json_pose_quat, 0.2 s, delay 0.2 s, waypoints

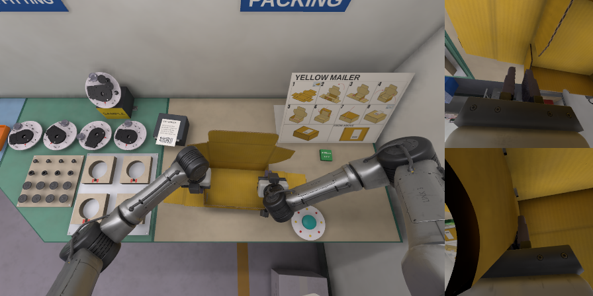R 365 -218 66, 68 -16 -72, 24 97 1, 2. L 369 44 99, -21 5 -98, -24 -97 0, 16. Base. Head -11 69. Camera 216 -12 834, 36 -7 -93, -20 -98 0
{"right": {"position": [0.365, -0.218, 0.066], "rotation": [0.372, 0.114, 0.920, -0.042], "gripper": 0.002}, "left": {"position": [0.369, 0.044, 0.099], "rotation": [0.013, -0.986, 0.123, 0.110], "gripper": 0.016}, "base": [0.000, 0.000, 0.000], "head": [-0.199, 1.198]}

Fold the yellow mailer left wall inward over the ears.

{"right": {"position": [0.363, -0.218, 0.061], "rotation": [0.378, 0.112, 0.918, -0.048], "gripper": 0.000}, "left": {"position": [0.404, 0.145, 0.104], "rotation": [0.003, -0.990, 0.142, 0.022]}, "base": [0.000, 0.000, 0.001], "head": [-0.202, 1.197]}
